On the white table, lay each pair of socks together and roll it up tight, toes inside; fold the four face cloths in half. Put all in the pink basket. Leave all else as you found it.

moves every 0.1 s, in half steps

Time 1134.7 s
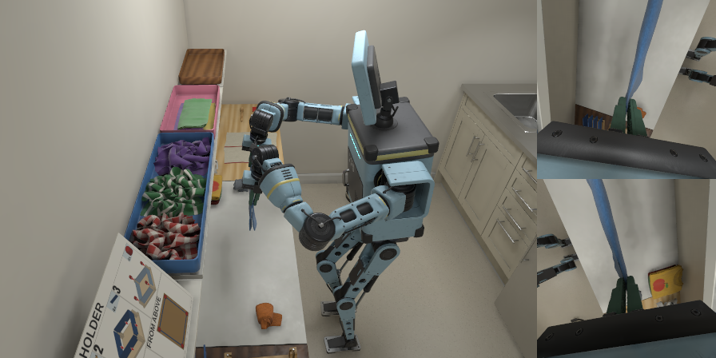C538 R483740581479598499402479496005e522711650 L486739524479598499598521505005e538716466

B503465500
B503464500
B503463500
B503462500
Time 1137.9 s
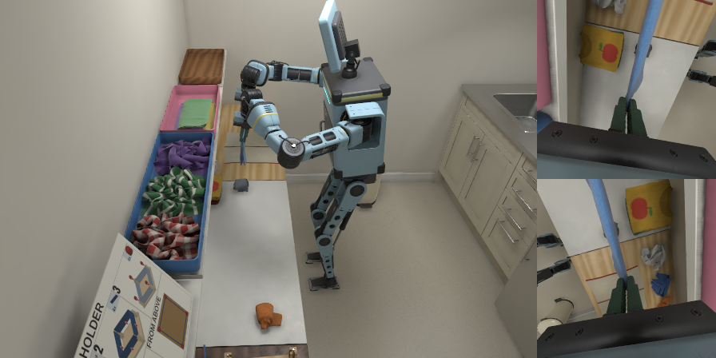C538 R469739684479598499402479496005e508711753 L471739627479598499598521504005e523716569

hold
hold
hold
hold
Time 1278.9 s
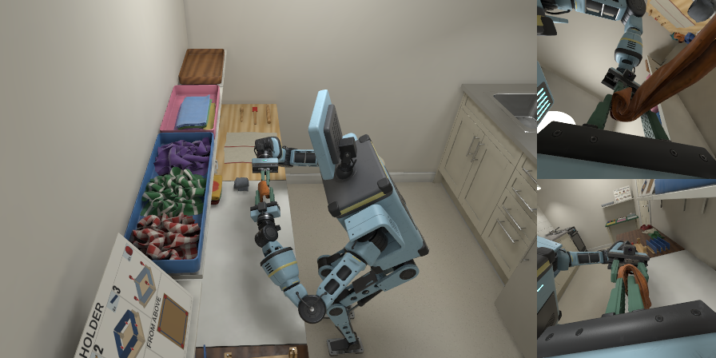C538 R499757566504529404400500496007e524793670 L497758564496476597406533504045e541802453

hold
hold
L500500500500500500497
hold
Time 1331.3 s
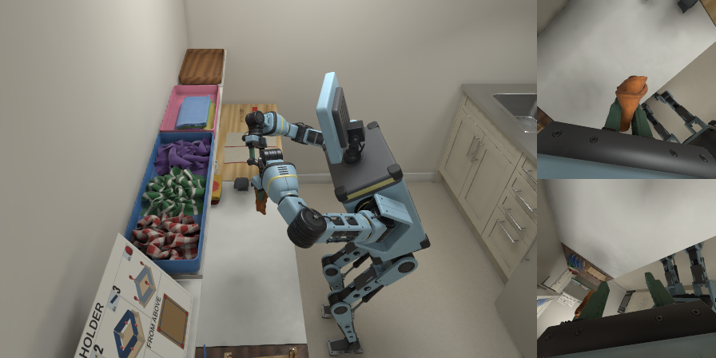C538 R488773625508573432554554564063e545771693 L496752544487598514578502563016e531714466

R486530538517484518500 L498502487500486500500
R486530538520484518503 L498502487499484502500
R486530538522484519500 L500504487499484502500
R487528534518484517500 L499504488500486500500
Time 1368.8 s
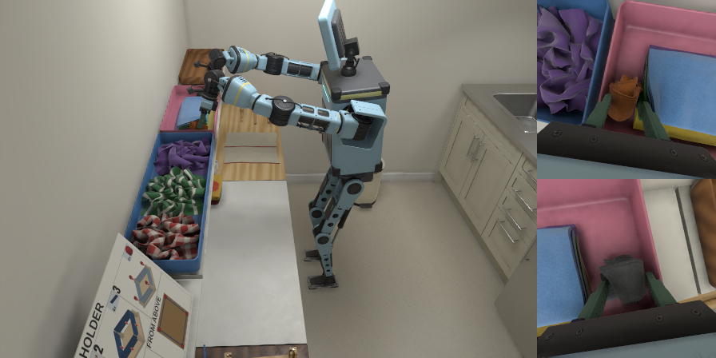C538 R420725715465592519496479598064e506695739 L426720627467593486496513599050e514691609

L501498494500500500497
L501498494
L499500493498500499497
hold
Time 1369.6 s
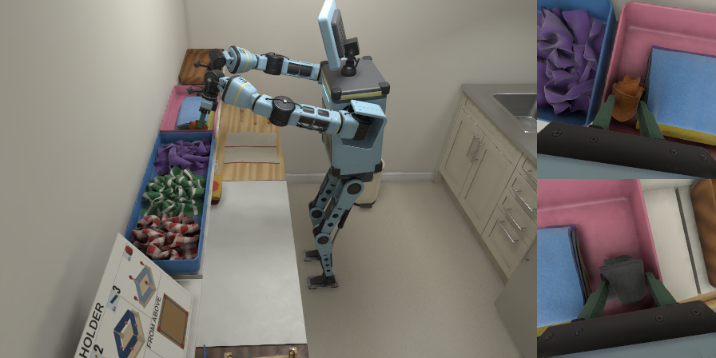C538 R420725715465592519496479598064e506695739 L426720626467593485496514599038e514691608

hold
R502496501 L500496500
R503492499498500499503 L500494500
R504486497 L500490500
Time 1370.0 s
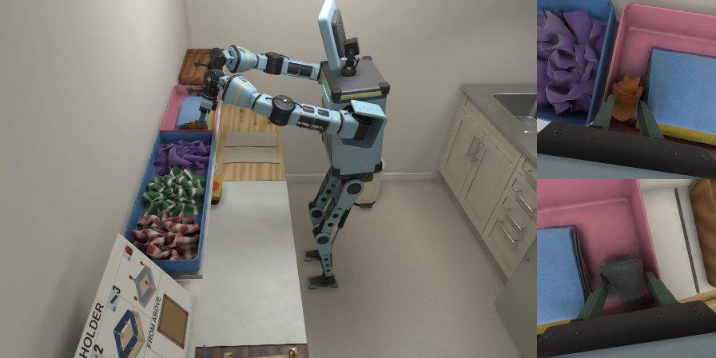C538 R421724715465592518496479598067e506695739 L426719626467593485496514599038e514691609

R505486498499498502500 L503488499
R505484498e502486508 L503486499
R504484500e504484502 L500486500501498503504
R505482496497500501500e502488501 L501486503
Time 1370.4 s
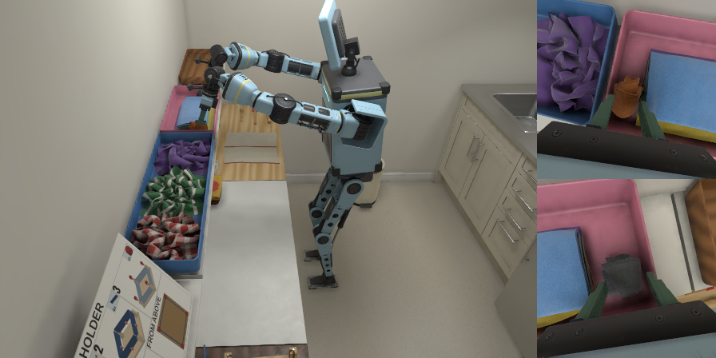C538 R422720715464592517495480598067e507692740 L427716626466593485495514599042e514689609

R505486496496500500504e499496506 L503492499504500502500
R502482496495500502500e500494509 L502488501
R504482497495500502500e502492510 L502486501504500502505
R505482498495500502500 L503486506504500502500
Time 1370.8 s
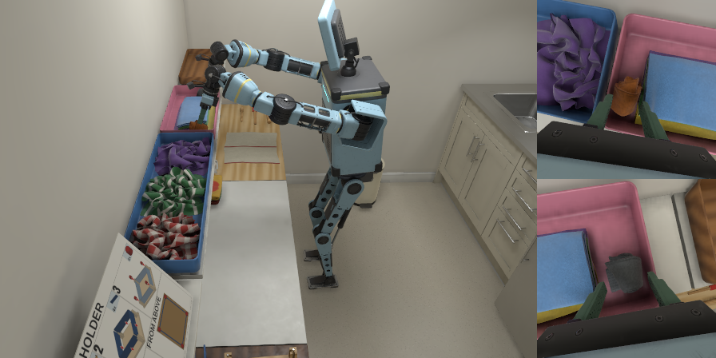C538 R423718714464592514495483598071e507691742 L427714626465593487495512599047e514689607

R504482500495500502504 L504488505504500502500
R504484497495498502500 L504490502504500502500e504492484
R502484496 L502488501503500504508e504490484
R504484497496500503500 L503488504503500504500
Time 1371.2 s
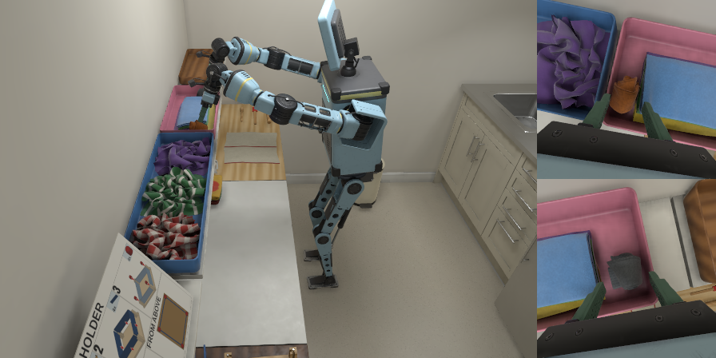C538 R423713713462592511495486599075e507690744 L428711627463592490495509599055e515687605

R505482496495500502505 L504486505504502502505
R504484500495500502500 L504488502504500502500
R503484499495500502500 L501488503503500504506
R503484499495500502500 L503488504503500504500
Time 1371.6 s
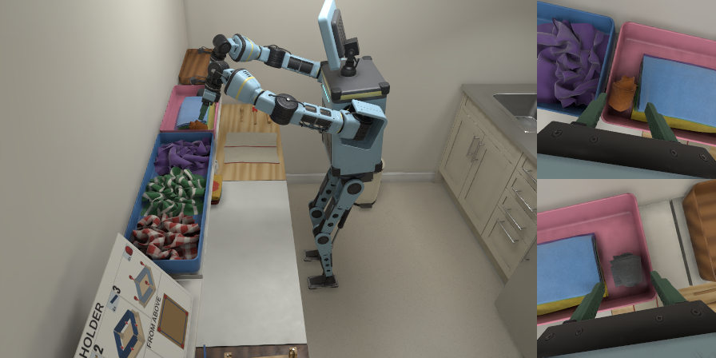C538 R424710713461592507495491599080e508688745 L428708628461592492495507600066e515686603

R504482497495500504506 L503488504504500502506
R504482497495500504500 L504488502
R503482499495500502500 L504488505501500503505
R504484497495500502500 L504488505503500504500
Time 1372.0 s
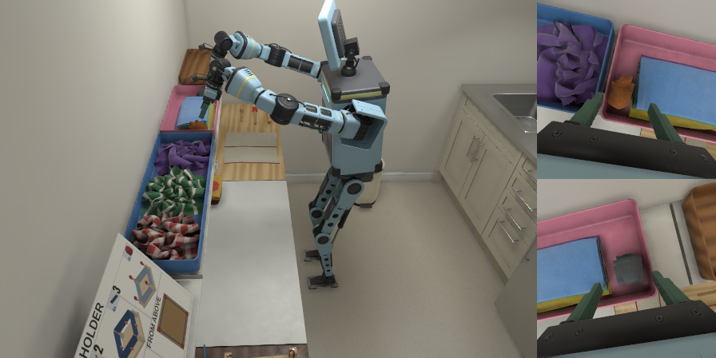C538 R425706713459591503495494600086e508687747 L429705629459591493495505600077e516685602

R504484497496500503504 L502488501
R503488499496500503500 L502490501502500501500
R503490499 L501492503502502501500
hold
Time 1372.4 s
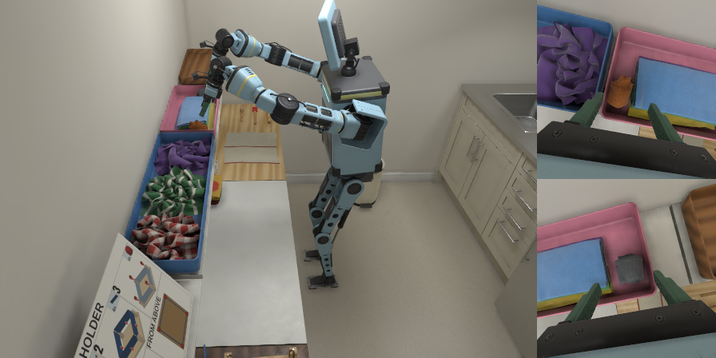C538 R426704712458591501495496600090e509687749 L430703629458591495495503600077e516685601

L500500500500500500503
hold
hold
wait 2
R510498498499500502503 L511498501501500503504
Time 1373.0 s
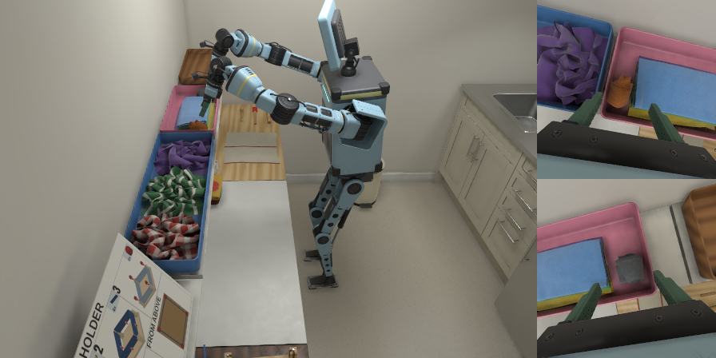C538 R426704712458591501495496600090e509687749 L430703629458591495495504600080e516685601

R523496499498500504507 L524496502503500504511
R538492502497500505500 L538494502503500504500
R546490500497500505505 L547494505502500505507
R550490500497500505500 L552492505502500505500
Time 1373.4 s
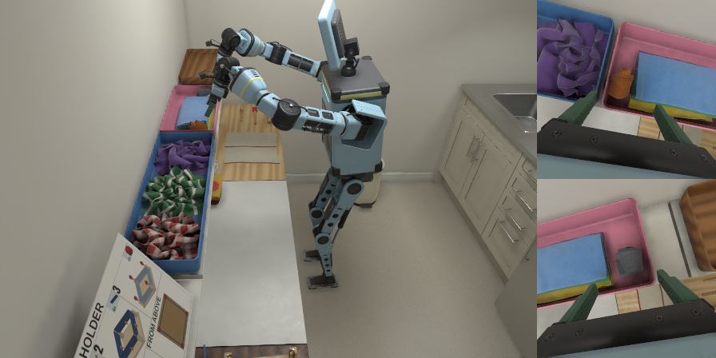C538 R433702712454589500495498600102e510689758 L437702630455589496495502600098e518686590

R550492500498500504505e514502546 L551494502503500504508
R550494500498500504500 L548496503503502504500
R550494500498500504503 L548496503503502504504e517500459
R548496499498500504500 L550496504503500504500
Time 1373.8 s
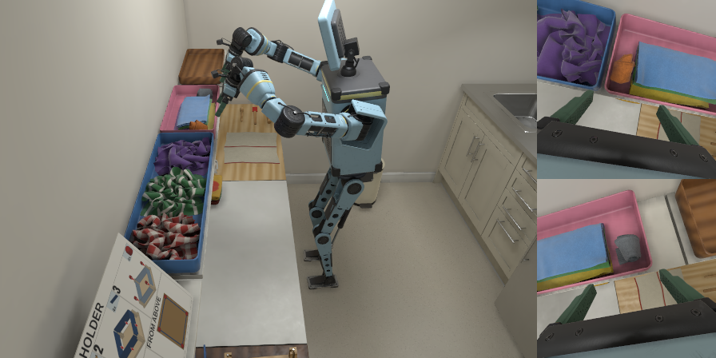C538 R444701712451587498495499600110e513690768 L448701630451587497495501600110e521688581

R548498499498500504500 L550498504503500504500
R548504499 L550506504501500503500
R547506500499500502500 L549506501
R548506499 L549506501
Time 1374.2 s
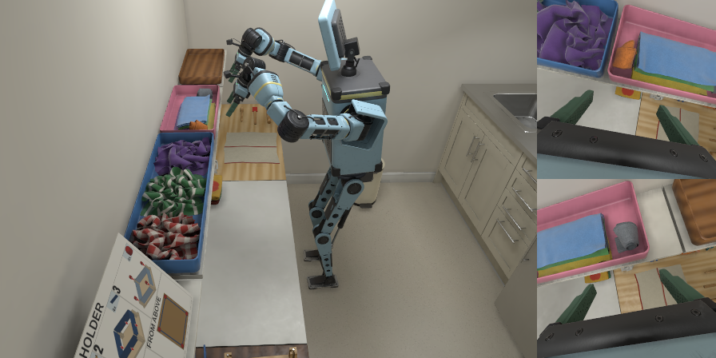C538 R454701712449586497495500600110e515691774 L458701631448586498495500600110e524689574

R550508500499500502500 L551508502500500500500
R550508500501500503500e512500524 L551510502499500502500
R548508499e515490524 L546510502
R538506497e515486519 L538508500500500500500
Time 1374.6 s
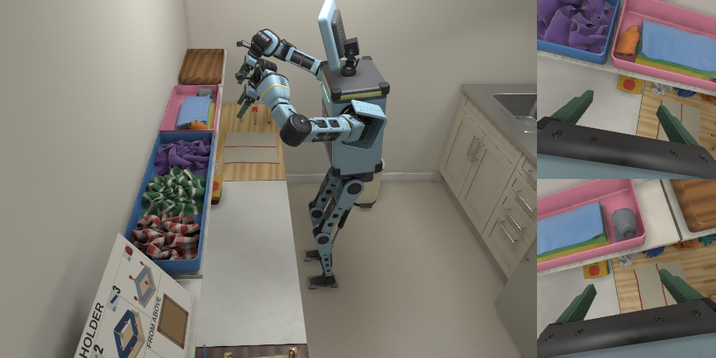C538 R464703712447585497495500600110e518691779 L468703632447585497495500600110e526690569

R526504498500500500500e513486514 L527502501
R513504500 L513502500500500500500
hold
hold
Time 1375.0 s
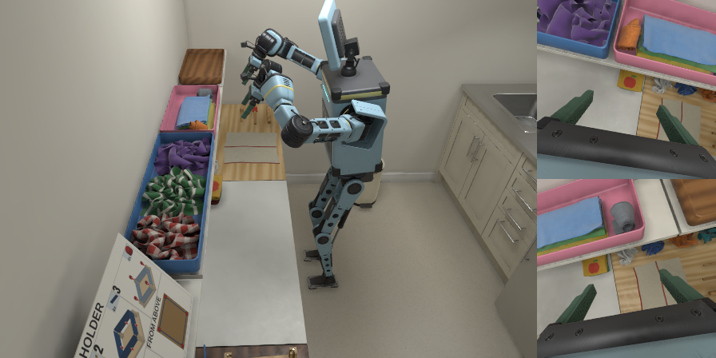C538 R469704712447585497495500600110e520690781 L473704632447585497495500600110e527690568

hold
hold
L500500500
hold
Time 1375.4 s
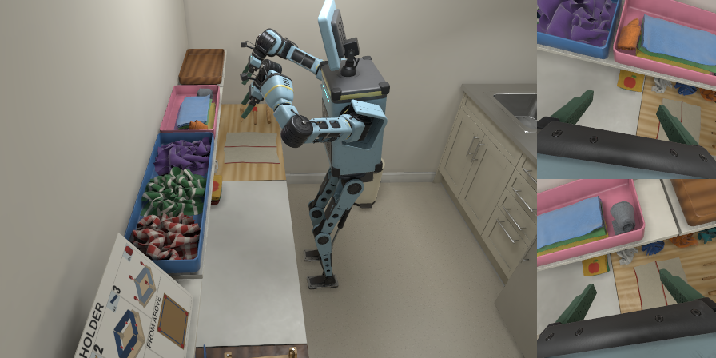C538 R469704712447585497495500600110e519690781 L473703632447585497495500600110e527690568

hold
hold
hold
hold
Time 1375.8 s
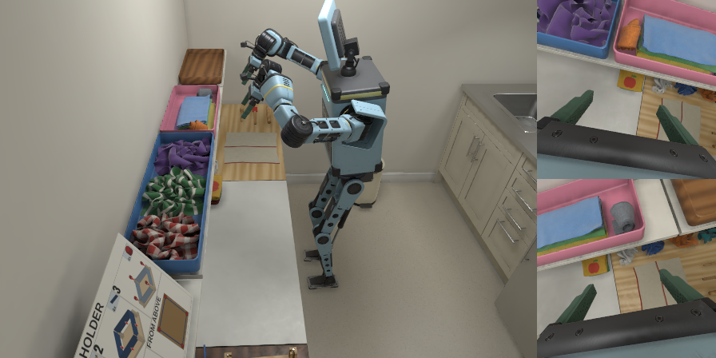C538 R469704712447585497495500600110e519690781 L473704632447585497495500600110e527690568

hold
hold
hold
hold
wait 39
done
